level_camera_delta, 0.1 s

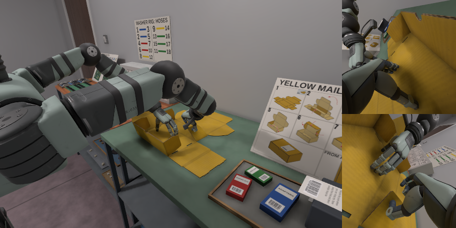R 60 427 783, 11 95 29, -50 -20 84, 29, tips 14 11 91, 13 69 92, 5 37 63, -8 34 55. L -55 455 791, 7 100 1, -78 4 62, 81, tips 12 14 102, 17 -89 104, 4 -90 105, -10 -90 102. Base. Camera 1317, -3 41 91, 100 6 0

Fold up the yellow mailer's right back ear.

R491528515500500500501t499498500i500500500m499500500r500500500 L495521499498501502496t497488502i500500500m502506502r500500500
